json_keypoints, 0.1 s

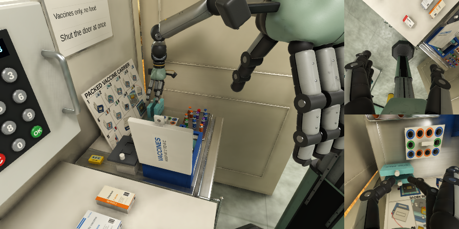R 361 -707 137, 5 7 -100, 57 81 8, 26, tips 0 -23 145, 23 98 133, 0 21 146, -23 102 129. L 406 60 526, 0 0 -100, 0 -100 0, 126, tips 0 76 145, 23 -74 147, 0 -74 147, -23 -74 147. Base. Camera 595 230 665, -26 -78 -57, -95 31 1
{"right": {"points": [355.2, -715.6, 256.4, 347.5, -726.1, 134.9, 373.9, -688.8, 138.7], "thumb": [0.0, -22.9, 145.0], "index": [23.0, 98.0, 133.2], "middle": [0.0, 20.7, 146.5], "ring": [-23.0, 102.3, 129.2]}, "left": {"points": [406.4, 60.2, 646.5, 406.2, -12.6, 526.3, 406.2, 133.5, 526.6], "thumb": [0.0, 75.7, 144.9], "index": [23.0, -74.1, 146.5], "middle": [0.0, -74.1, 146.5], "ring": [-23.0, -74.1, 146.5]}, "base": [0.0, 0.0, 0.000]}

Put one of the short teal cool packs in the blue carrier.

{"right": {"points": [356.6, -728.1, 237.8, 348.0, -740.1, 116.5, 374.5, -702.5, 119.6], "thumb": [0.0, -22.8, 145.1], "index": [23.0, 102.2, 129.0], "middle": [0.0, 20.8, 146.4], "ring": [-23.0, 102.3, 129.1]}, "left": {"points": [406.9, 60.4, 646.3, 406.8, -12.6, 526.2, 406.7, 133.5, 526.3]}, "base": [0.1, 0.1, 0.000]}
